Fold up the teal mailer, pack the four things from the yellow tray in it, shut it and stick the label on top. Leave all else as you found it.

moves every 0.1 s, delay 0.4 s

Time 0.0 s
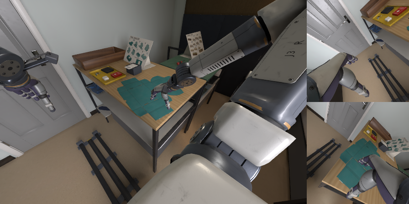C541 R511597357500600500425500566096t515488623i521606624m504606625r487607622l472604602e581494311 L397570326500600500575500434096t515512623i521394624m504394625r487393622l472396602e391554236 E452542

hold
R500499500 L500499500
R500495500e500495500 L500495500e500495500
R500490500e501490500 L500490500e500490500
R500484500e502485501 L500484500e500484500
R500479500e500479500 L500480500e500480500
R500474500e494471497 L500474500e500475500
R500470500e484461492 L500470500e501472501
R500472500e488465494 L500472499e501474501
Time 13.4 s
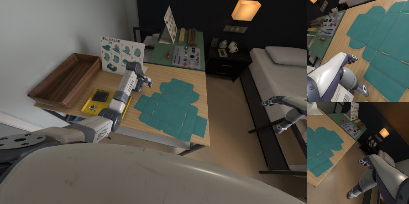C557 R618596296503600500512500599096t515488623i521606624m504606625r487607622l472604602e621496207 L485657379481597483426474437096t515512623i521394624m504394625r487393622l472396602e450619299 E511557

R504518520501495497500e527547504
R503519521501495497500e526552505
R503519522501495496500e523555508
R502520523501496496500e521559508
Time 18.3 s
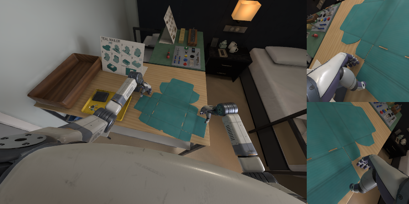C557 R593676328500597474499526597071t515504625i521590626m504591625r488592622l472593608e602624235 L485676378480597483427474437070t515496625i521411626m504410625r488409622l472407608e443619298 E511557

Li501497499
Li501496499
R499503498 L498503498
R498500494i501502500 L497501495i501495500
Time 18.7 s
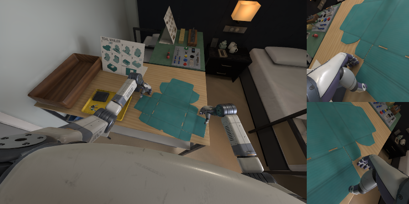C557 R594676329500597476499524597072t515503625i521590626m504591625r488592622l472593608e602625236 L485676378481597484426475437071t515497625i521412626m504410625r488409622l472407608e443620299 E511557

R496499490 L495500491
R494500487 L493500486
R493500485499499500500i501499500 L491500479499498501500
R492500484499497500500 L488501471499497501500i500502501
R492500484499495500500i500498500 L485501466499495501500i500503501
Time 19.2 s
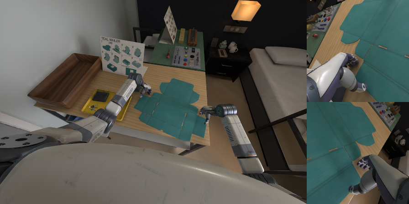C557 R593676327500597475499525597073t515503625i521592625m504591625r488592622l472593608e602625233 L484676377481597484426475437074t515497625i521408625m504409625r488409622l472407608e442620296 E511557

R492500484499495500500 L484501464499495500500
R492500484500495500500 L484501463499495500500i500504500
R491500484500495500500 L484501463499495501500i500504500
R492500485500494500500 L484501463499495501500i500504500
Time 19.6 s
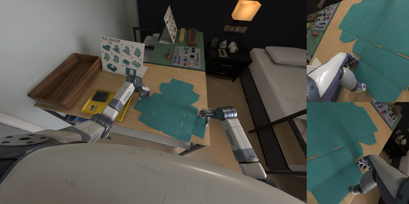C557 R590676322501597475497525597073t515503625i522592625m504591625r488592622l472593608e602625228 L481675369481597483428474435075t515497625i521405625m504409625r488409622l472407608e436625288 E511557

R492500485500495500500i500499500 L484501463499495501500
R492500485500495500500 L484501463499495500500
R491501484499495500500 L484501463499495500500
R492501484499494500500 L484501464500494500500
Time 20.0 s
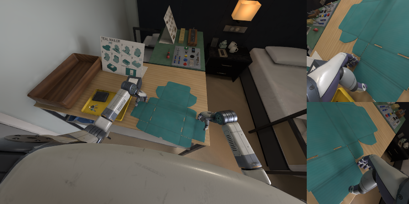C557 R587675315503597475490525596073t515503625i521591625m504591625r488592622l472593608e604624223 L475676353482597482433474430073t515497625i521409625m504409625r488409622l472407608e428629275 E511557

R492501484499495500500i500499500 L484501464500494501500
R493501484500496500500 L487501468i499501500
R494501484 L491501475499498501500
R496501486i499499500 L495501483
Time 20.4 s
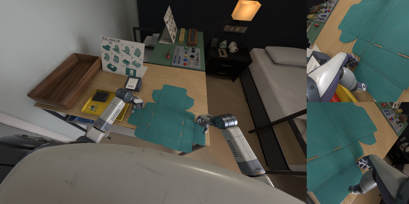C557 R584675309505597475483526595073t515503625i521591625m504591625r488592622l472593608e605623219 L469675340484597481438474426072t515497625i521410625m504409625r488409622l472407608e422630262 E511557

R498501489 L496501488
R499501493 L497501492499500500500
R500501496 Li500501501
hold
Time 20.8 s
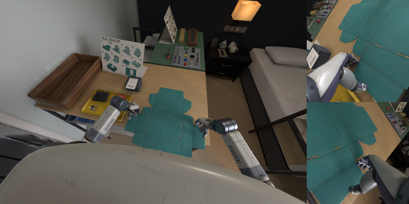C557 R582675303505597475480525595073t515503625i521591625m504591625r488592622l472593608e606621213 L466675330484597480441474423073t515497625i521410625m504409625r488409622l472407608e417630252 E511557

Ri500498501
hold
R502498500 L500499500500501501500t500502500i500498500
R507483502500501503500i501497500 L501484498502507501500t500496500i501500500m500502500
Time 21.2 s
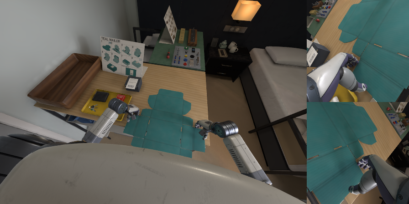C557 R581675301505597476480525595073t515503625i520591625m504591625r488592622l472593608e606621211 L465675328484597480441474423073t515497625i520409626m504409625r488409622l472407608e416630250 E511557

R513467504501502506500 L504470494504515502500t500489500i500504500m500503500l501501500e489495505
R516461510504503511500i501500500 L513470484506520502500t501480500i500509500m500505500
R516467514505505516500i500502500 L522483471506520502500t501480499i500511500m500506500r500501500
R513479521506506519500e502500504 L528495463506520502500t500508499i500497499m500498500
R510488527507507520500 L530499462506520502500i500494499l500502501
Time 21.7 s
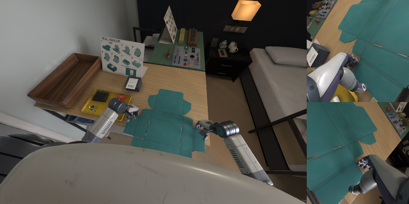C557 R583672302503597476480525595072t515503625i521589626m504591625r488592622l472593608e608619211 L465672327483597482438475426072t515496625i521409626m504410625r488409622l472407608e414629250 E511557

R507497531507506520500 L530500462506521502500m500496500
R507500532507507519500 L529500463506520501500i500498500r500501500l500501501
R506502531507507519500 L529500463506520501500
R506502530507507519500 L531500463506520501500t500500501
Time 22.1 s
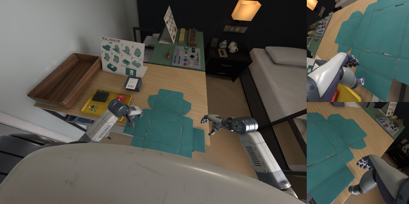C557 R587660310479596484483513598073t515503625i521590626m504591625r488592622l472593608e610618213 L474666316476597498419479446062t516489625i521413625m504412625r488410622l473408608e411627246 E511557

R506503530507506519500 L532500463506520502500
R506504530507506519500 L533503465506520502500t500499500i500501500m500501500r500501500
R506505531507507519500 L535510472506520501500
R506505530507507519500 L536518480506520501500
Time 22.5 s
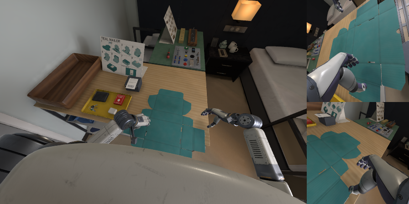C557 R589660320457590493488502599073t515503625i521590626m504591625r488592622l472593608e607621219 L484665304475596511409480464070t515496624i521411625m504411625r488410622l473410609e411627242 E511557

R505506530507507519500 L532522488505517501500
R504507530507506519500 L524522494503512501500e514506504
R502510529506506519500 L513517498501506500500
R500511529506507519500 L505514499
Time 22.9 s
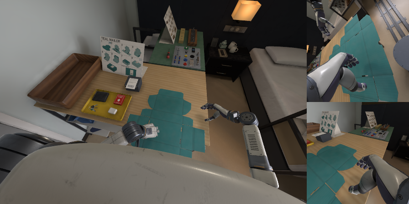C557 R590661332436576505497491600073t515503625i521590626m504591625r488592622l472593608e601625229 L497668292477594525403480487068t515495624i521412625m504411625r488411622l473411609e415629241 E511557

R498512527506507518500 L500511500
R496513528507507518500 L499511500500500500500
R492513528505505514500 L499508501
R486512528504504510500 Li501499500
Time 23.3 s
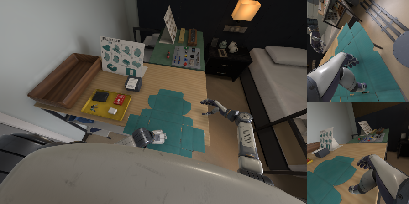C557 R591663344419557516508484598073t515503625i521590626m504591625r488592622l472593608e595627241 L505675290480593531402479501068t515495624i521412625m504412625r488411622l473411609e419631242 E511557

R476508523502502505500 L499502500
R467504515
R462501510
R463499508 Li501498500
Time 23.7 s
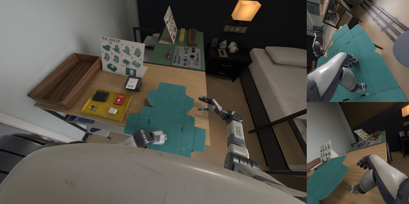C557 R588667355411536526520480596073t515503625i521590626m504591625r488592622l472593608e589625256 L506678290480593531402479501068t515495624i520412625m504412625r488411622l473411609e419630242 E511557

R472492506
R484486504
R494483502
R498487500
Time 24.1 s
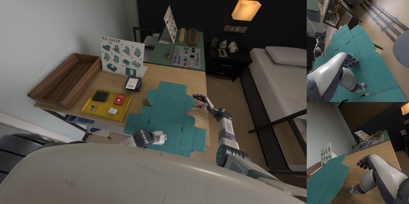C557 R574668361410533528522479595073t515503625i521590626m504591625r488592622l472593608e582627258 L506678290481593532402479501068t515495624i521412625m504412625r488411622l473411609e419630242 E511557

R500492500 Li499501500
hold
hold
hold
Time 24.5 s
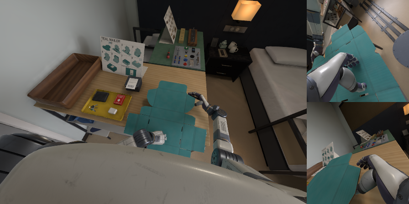C557 R570664362410534528522479595073t515503625i521590626m504591625r488592622l472593608e579629254 L506678290481593531402479501068t515495624i522411625m504412625r488411622l473411609e419630242 E511557

L501481508t500502500i500498500m500497501r500498500l499497499
Rt500501500 L501464517498501498500t500505500i500496500m499494501r500496500l499495498
L503461535494503493500m500495500
L502479547490506488500t500505500i500495500m500496499r500495500l500495498
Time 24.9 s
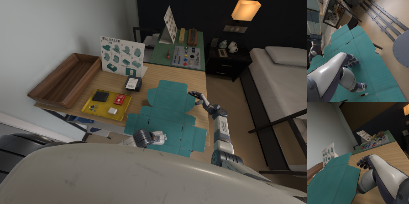C557 R570662362410533528522479595073t515503625i521590626m504591625r488592622l472593608e580629254 L505678290480593531402479501068t515495624i521412625m504412625r488411622l473411609e419630242 E511557

L501507547489506486500i500497500l500495498e493495537
Rt500500499 L500530535490505487500e494495522
L499537516494503492500
R500499498 L498528505
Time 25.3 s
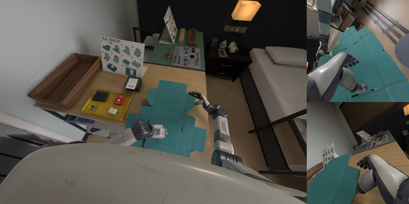C557 R570662362410533528522479595072t515503625i521590626m504591625r488592622l472593608e579629254 L507667303491597524401489507079t515500624i521406625m504406625r488406622l473407608e418630254 E511557

R500495497 L496521500m500500501
R499490495t501499500 L493521500
R496476487e511507469 L494520500
R491464477t503499501e515508454
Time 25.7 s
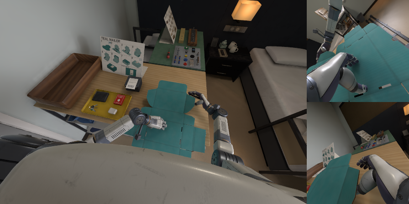C557 R570662362410533528522479595072t514503624i521590626m504591625r488592622l472593608e580629254 L507677310503598518401501511081t515501624i520406625m504405625r488405622l473404607e417629259 E511557

R483458466499499498500e514508444 Li502501501
R477460461498498497500t504500501
R473467458498497494500
R471473456498496492500t505500501
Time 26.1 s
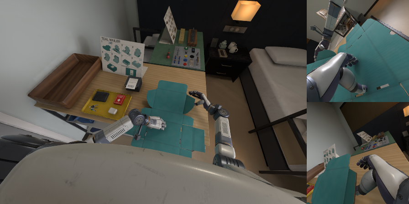C557 R569655357410534528522479595073t513502624i521590626m504591625r488592622l472593608e582631246 L507678310503598518401501511081t514501624i520404625m504405626r488405622l473404607e416629260 E511557

R472481456498495491500t504499500 Lt502501501i503501500
R474487459498495490500t504499500 Li503502500
R477494463498495490500
R480498469499496491500t502498500
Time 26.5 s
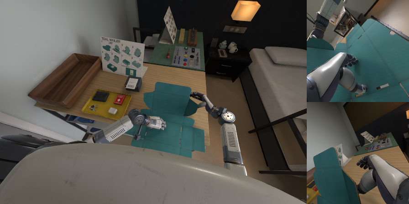C557 R559641339413542524516479596072t515504625i521590626m504591625r488592622l472593608e586632226 L507678310503598518401501511081t514501624i520404625m504405626r488405622l473404607e416629260 E511557

R486500481 Li503502501
R493500493500499498500t500497499
Lt502502500
Rt499498499
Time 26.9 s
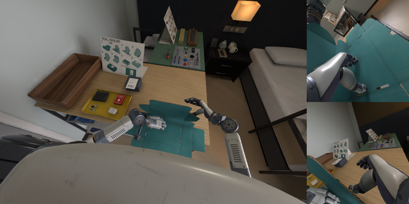C557 R550639324417553518508479597072t517504625i521590626m504591625r488592622l472593608e589629212 L507678311503598519401501510081t514501625i520405625m504405626r488405622l473404607e416629260 E511557

L494518500t501499500i501503501m500501500
Rt498498500 Lt501494501i500505501m500502500
Lt501489501i500507501m500503500
R501502504 Lt501491501
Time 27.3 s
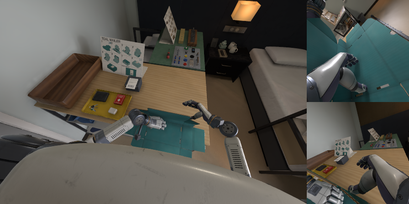C557 R550638323418554518507479597073t517503624i521590626m504591625r488592622l472593608e589629210 L507678310503598519401501510081t515501625i521405625m504405626r488405622l473404607e416629260 E511557

R501503505 Li501507501
Rt498499500 Lt501493501i501507501
L495518501499501501500t501495501i501506501m500499500
Lt501496500i501505501
Rt499499500
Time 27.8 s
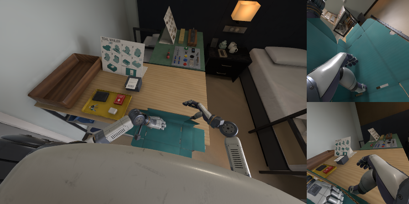C557 R550638323418554518507479597073t516502624i521590626m504591625r488592622l472593608e589629211 L507678310502598519401500511079t514499625i519404625m504408626r488405622l473404607e416629260 E511557

R500501503501498499500t499498500i500502500m500501500r500501500l500501500
R502501504506494497500 Lt501497501
R504501505511489495500t500496499i500503500m500503500r500502500l500502499 Lt501498501i502504501m500499500
R506502504514487494500t500496499m500502500
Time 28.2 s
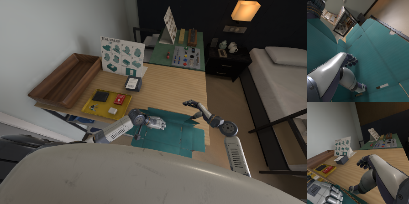C557 R550639323418554518507479597073t515503625i521590626m504591625r488592622l472593608e589629211 L506678310503598518401501511079t514500625i519404625m504407626r488405622l473404607e416629260 E511557

R506502504515486494500t500494499i500502500m500503500r500503500l500503499 Lt501499500i502503501
R506502503515486494500t500494500r500502500 Lt501497500i502504501
R505502502515486494500t500493500i500502500m500503500r500503500l500504498 Lt501494501i502505501m500501500
R505502501515486494500 Lt501495501
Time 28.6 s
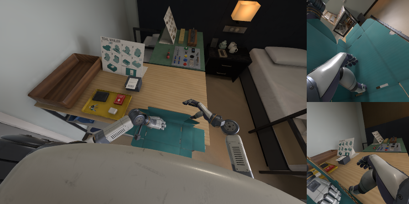C557 R551639324419556515495467594077t515501624i521593626m504593625r488593622l472593608e591629214 L506678310503598518401501511079t514500625i519404625m504407626r488405622l473404607e416629260 E511557

R505503500514486494500t500495499i500503500m500502500r500503500l500503499 Lt501497501i502504501m500500499
R506503501514486494500t501496499 Lm500499500
R506504500514486494500t501495499i500503500m500502500r500502500l499505498 Lt501497500m500499500
R506505499514486494500m500502500
